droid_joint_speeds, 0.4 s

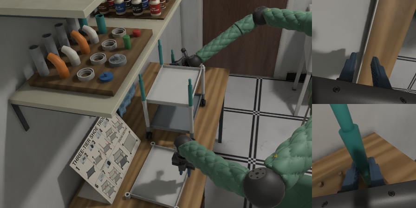R joints 71 50 -100 83 1 -53 -75, 994 -467 109, 85 -35 -41, -38 -93 0, 20. L joints 85 61 -114 105 -101 63 -46, 698 393 67, 0 0 -100, -100 6 0, 30. Torso joints 779. Base. Camera 446 1259 1298, 29 -70 -65, -95 -30 -10

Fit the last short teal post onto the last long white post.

[0.15, 0.26, -0.01, 0.54, 0.04, 0.10, -0.25, 1.00, 0.00, 0.00, 0.00, 0.00, 0.00, 0.00, 0.00, 0.73, -0.001, 0.000, 0.000, 0.000]
